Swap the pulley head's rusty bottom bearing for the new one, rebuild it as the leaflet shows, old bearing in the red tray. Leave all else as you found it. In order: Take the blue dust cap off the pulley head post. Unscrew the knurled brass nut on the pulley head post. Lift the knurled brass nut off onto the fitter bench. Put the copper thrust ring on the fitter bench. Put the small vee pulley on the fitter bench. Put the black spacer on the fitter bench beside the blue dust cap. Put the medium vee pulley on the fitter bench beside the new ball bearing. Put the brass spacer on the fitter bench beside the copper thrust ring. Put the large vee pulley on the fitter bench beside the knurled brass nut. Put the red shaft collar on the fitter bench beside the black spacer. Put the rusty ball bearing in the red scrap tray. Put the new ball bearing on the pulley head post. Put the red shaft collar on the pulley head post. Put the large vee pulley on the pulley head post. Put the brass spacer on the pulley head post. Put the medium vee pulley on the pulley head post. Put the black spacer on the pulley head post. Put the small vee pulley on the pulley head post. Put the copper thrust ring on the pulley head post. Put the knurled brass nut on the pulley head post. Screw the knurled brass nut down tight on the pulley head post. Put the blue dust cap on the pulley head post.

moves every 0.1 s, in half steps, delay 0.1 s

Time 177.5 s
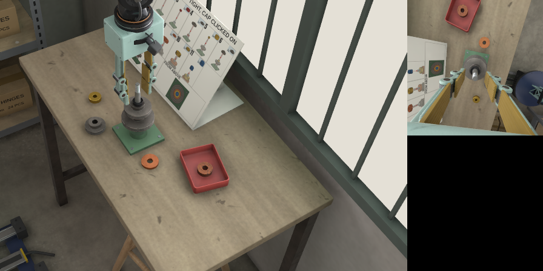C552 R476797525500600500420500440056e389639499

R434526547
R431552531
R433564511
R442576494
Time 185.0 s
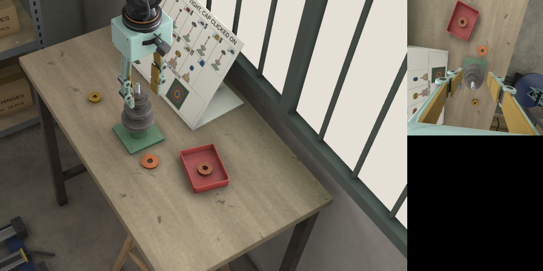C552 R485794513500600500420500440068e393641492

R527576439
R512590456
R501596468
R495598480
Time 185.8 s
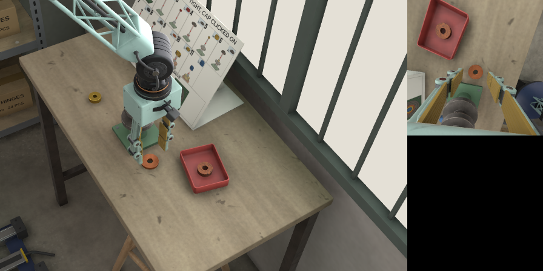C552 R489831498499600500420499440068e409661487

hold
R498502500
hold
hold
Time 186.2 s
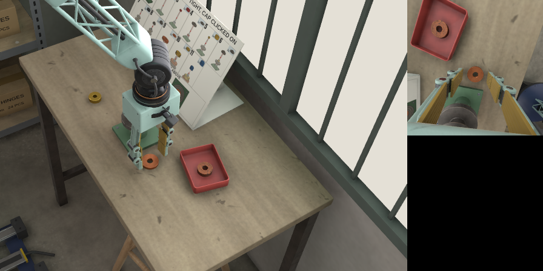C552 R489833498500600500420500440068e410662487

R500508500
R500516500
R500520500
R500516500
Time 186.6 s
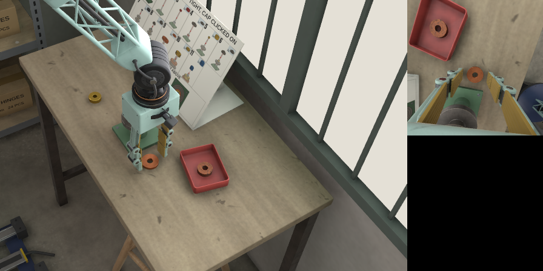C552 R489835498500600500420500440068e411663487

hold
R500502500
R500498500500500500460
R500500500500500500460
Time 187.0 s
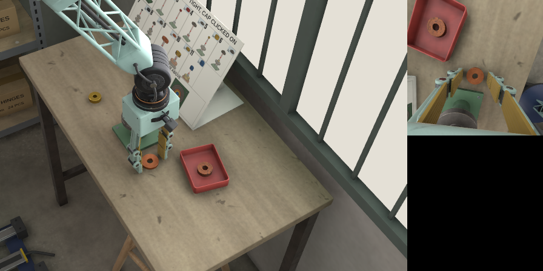C552 R489837498500600500420500440068e411664487

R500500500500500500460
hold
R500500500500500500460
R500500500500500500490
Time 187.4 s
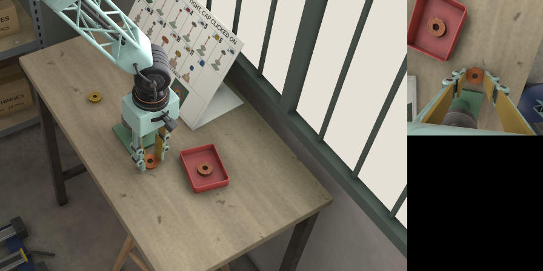C552 R489837498500600500420500440047e411664487

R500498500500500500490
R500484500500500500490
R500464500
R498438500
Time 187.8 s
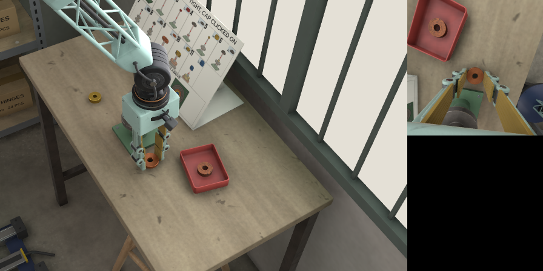C552 R489833498500600500420500440048e410662487

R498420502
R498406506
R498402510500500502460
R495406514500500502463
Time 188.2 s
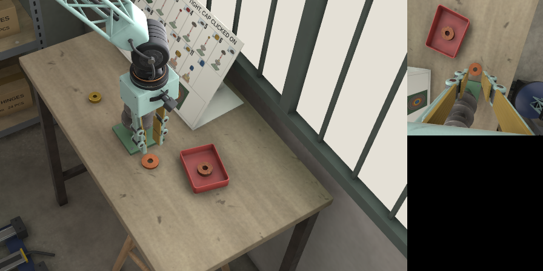C552 R488814500501600500420501440028e401650487

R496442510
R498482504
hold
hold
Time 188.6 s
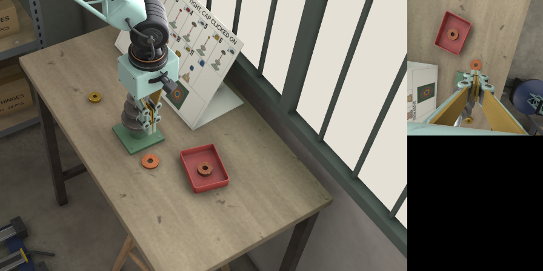C552 R487806501501600500420500440000e397645487

R500514498500500500540
R502534496500500500540
R502560496500500500540
R504580494500500500540
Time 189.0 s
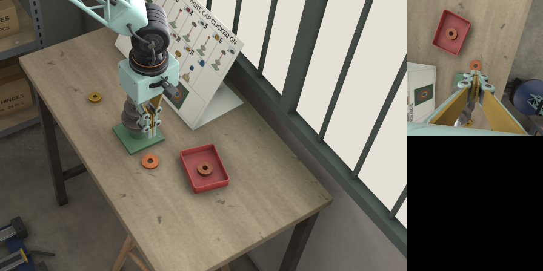C552 R488813500500600500420500440008e401650487

R504588492500500500540
R504586492500500500540
R502564494500500498532
R502540496
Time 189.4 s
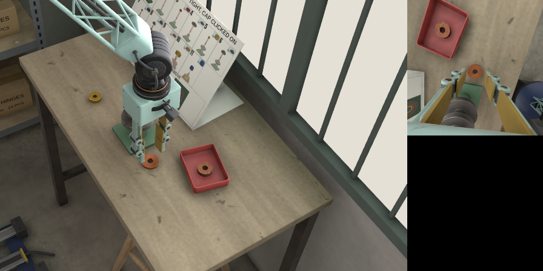C552 R489831499499600500420499440065e409661487

R500516498
hold
hold
hold
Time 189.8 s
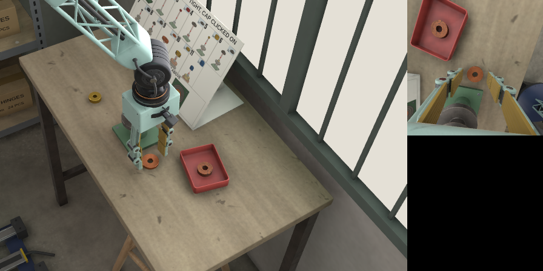C552 R489833499500600500420500440068e410662487

R500508500
R500516500
R500518500
R500516500
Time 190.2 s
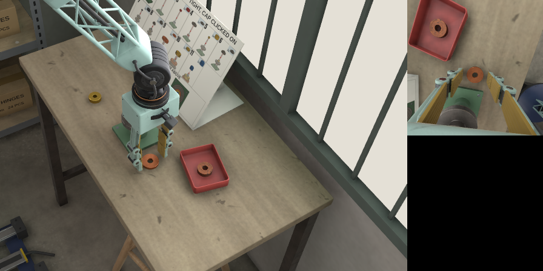C552 R489836499500600500420500440068e411663487

hold
hold
hold
R500500500500500500460
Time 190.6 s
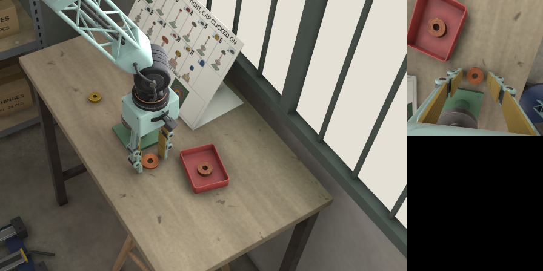C552 R489837499500600500420500440068e411664487

R500502500500500500460
R500500500500500500460
R500500500500500500460
R500500500500500500460
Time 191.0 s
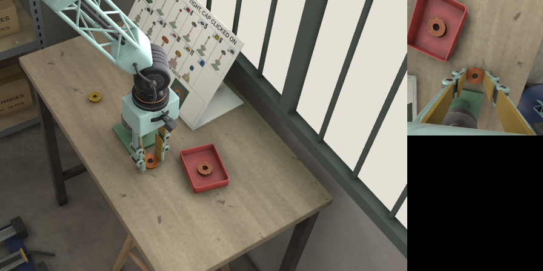C552 R489837499500600500420500440047e411664487

R500500500500500500490
R500490500500500500490
R500476500500500500490
R500450500
R500426502
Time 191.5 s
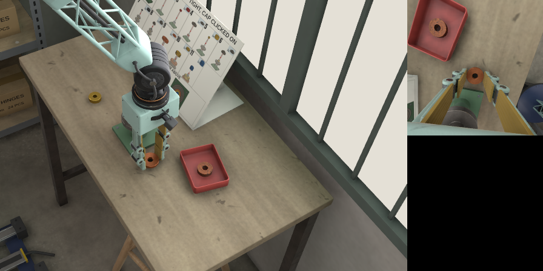C552 R489833499500600500420500440047e409660487

R498408504
R496404508
R495402512
R495402516
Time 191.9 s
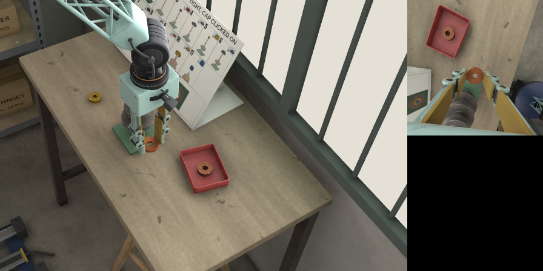C552 R488813500501600500420501440047e399648487

R493404522
R489406530
R484410539
R482416549
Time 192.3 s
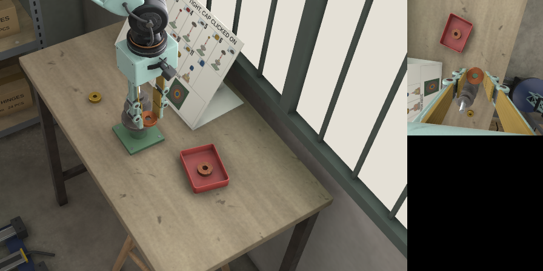C552 R486792505501600500420501440047e389637489

R477436559
R473460569
R477488561
R484510539
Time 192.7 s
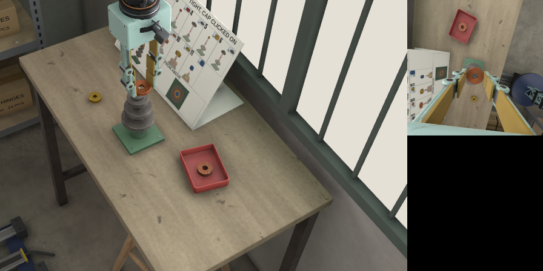C552 R480780519501600499420500440047e383632496

R493518518
hold
R500500500
hold
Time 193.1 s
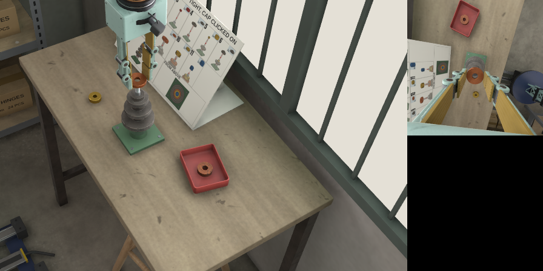C552 R479782522500600500420500440047e383633497

hold
R500506500
R500514500
R500520500
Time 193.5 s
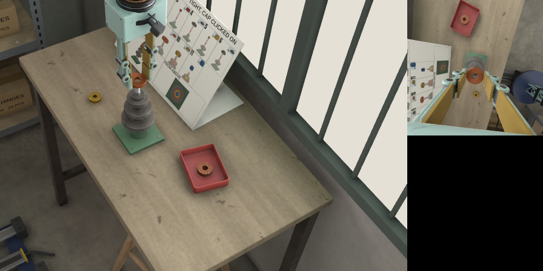C552 R479783522500600500420500440047e384634497

R500524500
R500534500
R500542500
R500534500
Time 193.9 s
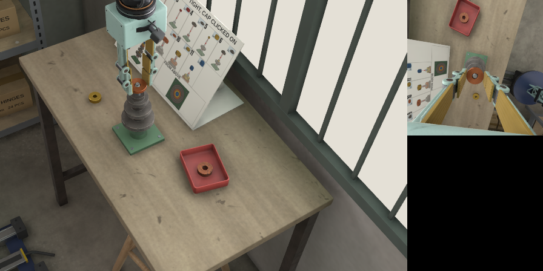C552 R479790522500600500420500440047e387637498

R498518500
R498506500
hold
hold
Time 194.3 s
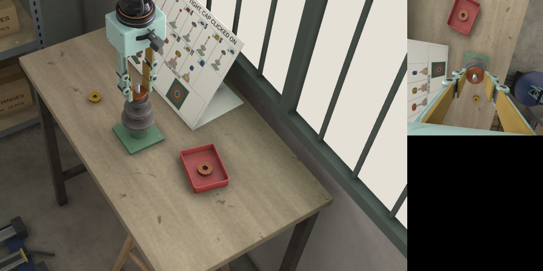C552 R479794522501600500420500440047e388638498

R500500500500500500516
hold
hold
hold
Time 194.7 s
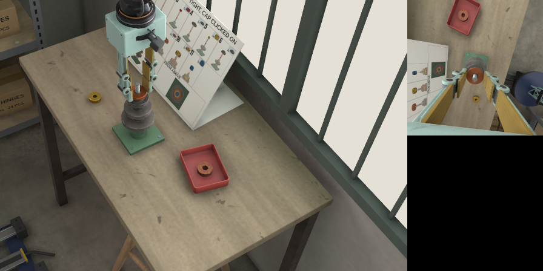C552 R479794522500600500420500440053e388638498

hold
hold
R500492502
R498476502
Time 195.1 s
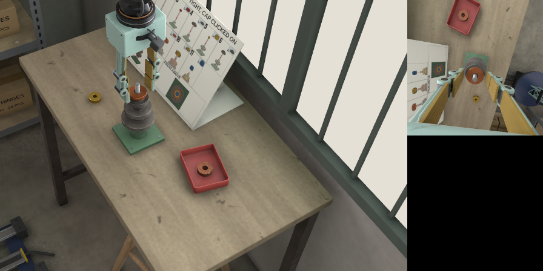C552 R479793522500600500420500440063e387637498

R491468512
R477472527
R462498544500500502500
R450528556
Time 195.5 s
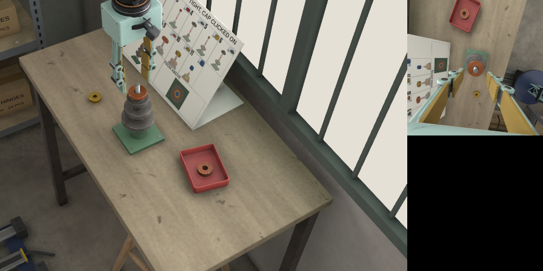C552 R474788528500600500420500440063e383634500

R443554560500500502493
R444564556
R448570550
R448576546
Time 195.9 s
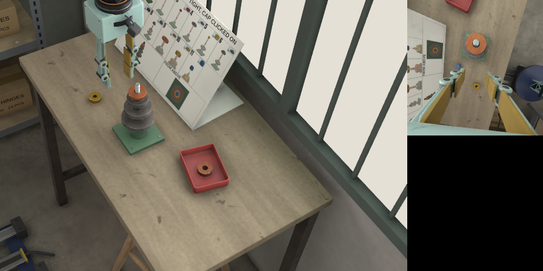C552 R462802540500600499420500440056e382636510

R450578544502500500500
R452578542
R454580538
R456580536
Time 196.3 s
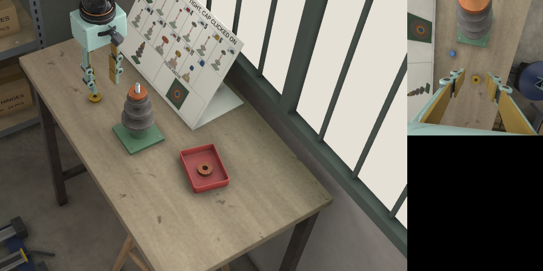C552 R451820550500600499420500440056e385643519

R465568529
R477550519
R488528507
hold
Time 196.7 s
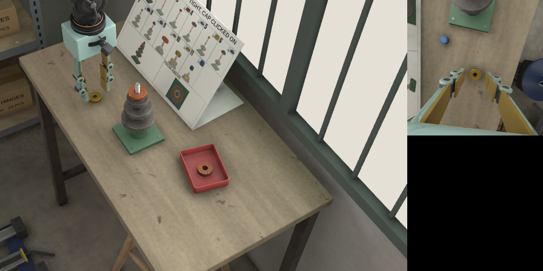C552 R445831554500600499420500440056e387648524

hold
hold
hold
R502512500
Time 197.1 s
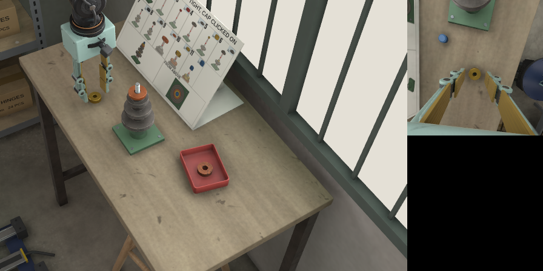C552 R445832554500600500420500440056e388648525

R502522500
R502524500
R500518500
R498512500
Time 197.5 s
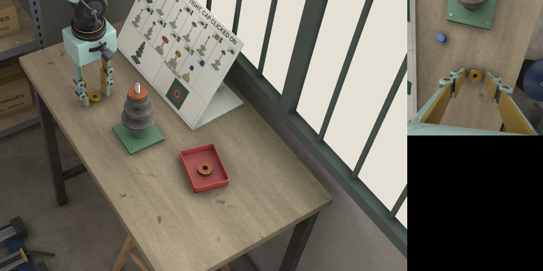C552 R446836554500600500420500440056e390651526

hold
hold
R502498500500500500460
R502500500500500500460
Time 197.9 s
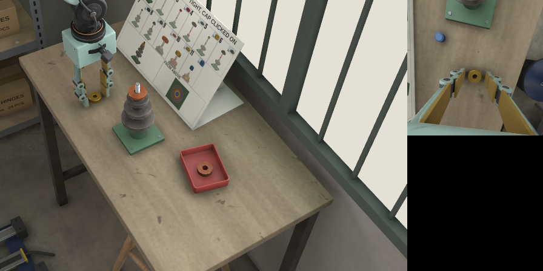C552 R445837554500600500420500440056e390652526

R500500500500500500460
R500500500500500500460
R500500500500500500465
hold
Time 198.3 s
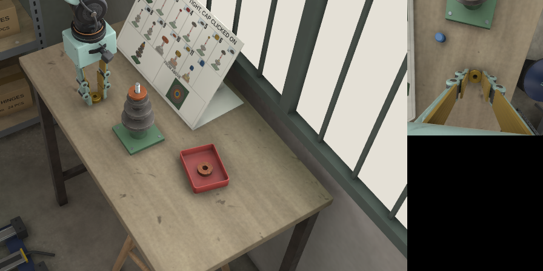C552 R445837554500600500420500440035e390652526

R500498500
R500484500500498500500
R500466500500492500500
R502440498500482500500
R506420494500474500500
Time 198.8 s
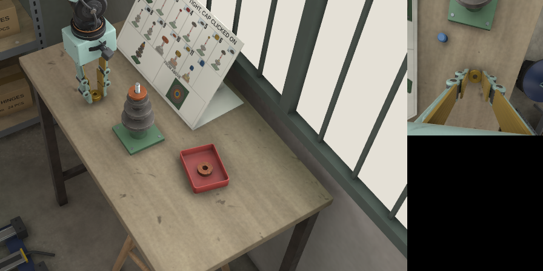C552 R445832554500600500423500436035e387647524

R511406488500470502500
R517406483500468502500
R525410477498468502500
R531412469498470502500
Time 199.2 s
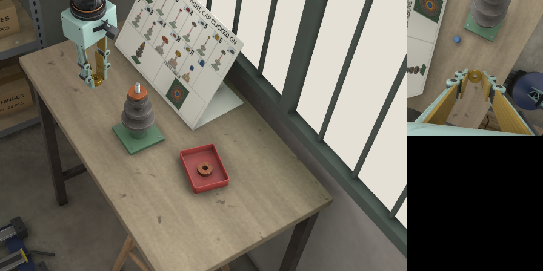C552 R449811551500600501440501420035e379636517

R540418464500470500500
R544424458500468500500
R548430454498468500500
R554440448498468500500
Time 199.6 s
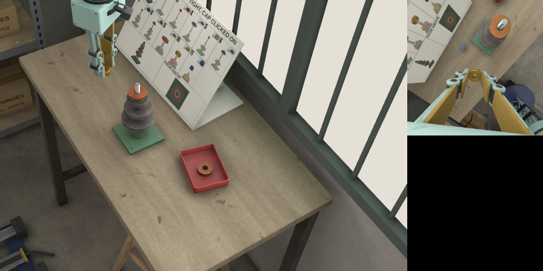C552 R457793543500600501462501408009e376630508

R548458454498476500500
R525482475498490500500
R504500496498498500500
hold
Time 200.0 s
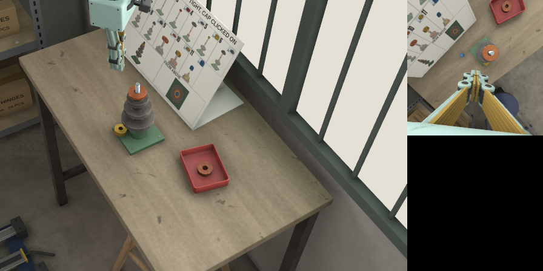C552 R465785535499600501475500403000e377629504

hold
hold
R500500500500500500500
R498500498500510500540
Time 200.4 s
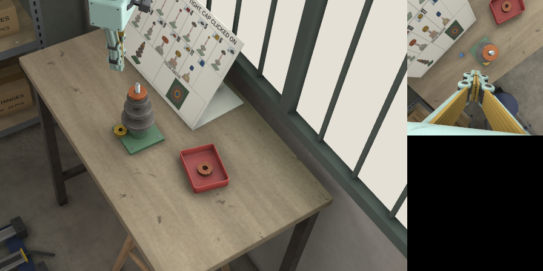C552 R465786535500600500475500403000e377629504

R494504498500540500540
R488508495500568500540
R480514489500578500540
R473520485500578500538
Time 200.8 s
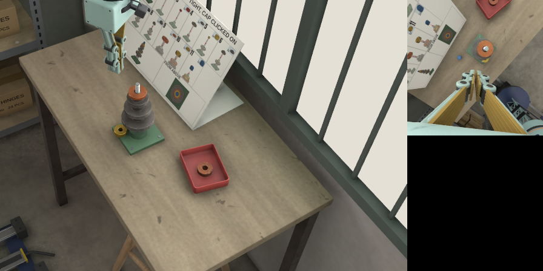C552 R463787535500600500442500418016e376629503

R469532479500578500500
R469540475500578500500
R471546471504578502500
R477548471510578502500
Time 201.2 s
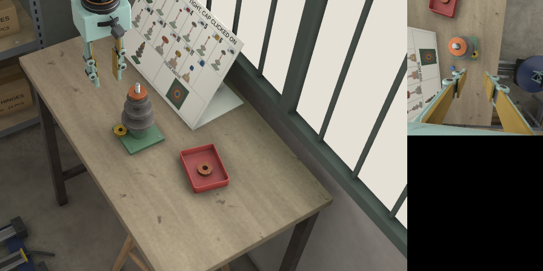C552 R456795530500600501406501466047e376628501

R485550469512578503500
R489552472514576501500
R495552474514576497500
R501552472514578495500
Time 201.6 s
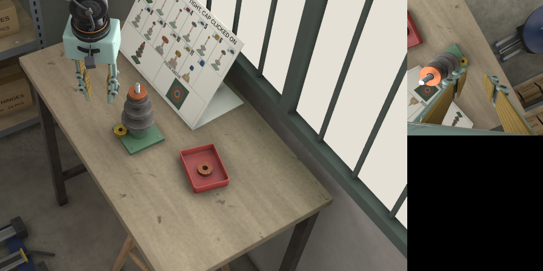C552 R453806523503599510403500525047e380630495

R507552476514578493500
R515556479512576491500
R519556485509574488500
R522552491506562490500
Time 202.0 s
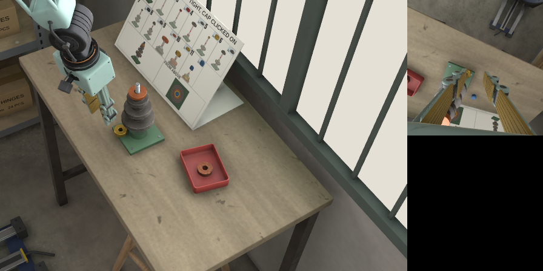C552 R456819518516598515435499576047e386634493

R522546499502534494500
R520540501
R518528505
R514518505
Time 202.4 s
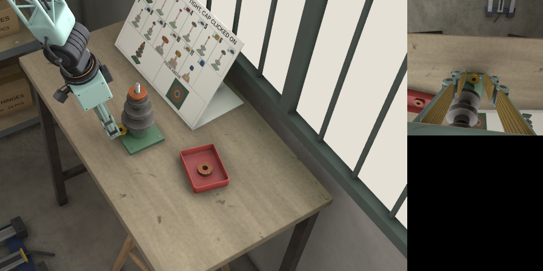C552 R460828518522597512454499589047e392641495

R510512504
R506508504
R502502502500500498500
hold
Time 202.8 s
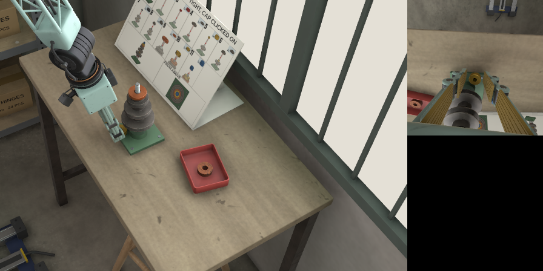C552 R462831518522597512453500588047e393643496

hold
hold
R504508504
R508514506
